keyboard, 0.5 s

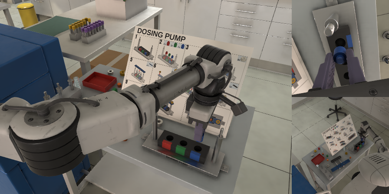R 146 476 454, 0 100 -2, -47 -2 -88, 21. Base. Camera 579, -1 61 79, 100 1 0

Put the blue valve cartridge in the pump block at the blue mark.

> d1 f27 s1 x8
